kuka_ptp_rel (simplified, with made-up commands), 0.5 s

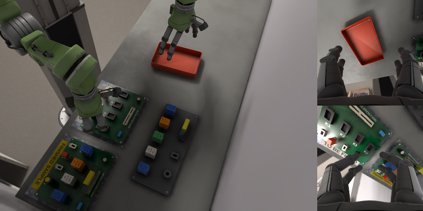R joints 3 -33 77 74 106 163 135, 415 -216 94, -1 -1 -100, 85 -53 -1, 46, tips 18 -32 146, 18 30 146, -18 28 146, -18 -28 147. L joints -3 -39 93 62 112 157 -155, 421 180 128, 0 0 -100, 0 -100 0, 126, tips 18 74 147, 18 -74 147, -18 -74 147, -18 74 147. Torso joints 837. Base. Camera 760 -361 766, -30 40 -87, 75 66 4

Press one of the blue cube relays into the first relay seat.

R: PTP_REL {A1 0.80, A2 28.15, A3 -12.29, A4 -18.76, A5 9.26, A6 -10.23, A7 -16.77}
R: GRIP(43.5)
R: SET_thumb({thumb_x -0.1, thumb_y 0.9, thumb_z 0.1})
L: PTP_REL {A1 -0.01, A2 -0.36, A3 0.12, A4 0.30, A5 -0.02, A6 0.02, A7 -0.02}
